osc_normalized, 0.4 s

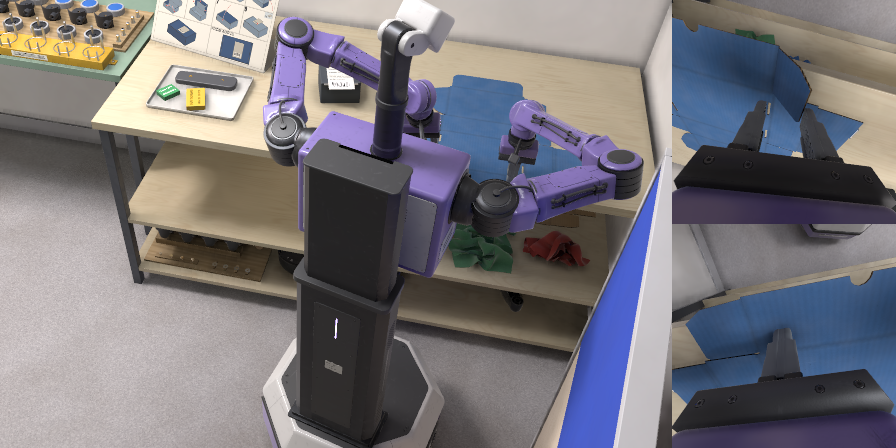R 473 -221 755, 0 0 -100, -24 97 -1, 0. L 413 13 813, 30 -11 -95, -23 96 -18, 45. Base. Camera -1126 -387 2081, 65 27 -71, 42 -90 4

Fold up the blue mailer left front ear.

[0.000, 0.000, 0.000, 0.000, 0.000, 0.000, 1.00, -0.035, 0.150, -0.040, -0.244, 0.050, -0.035, 0.07, 0.000, 0.000, 0.000]
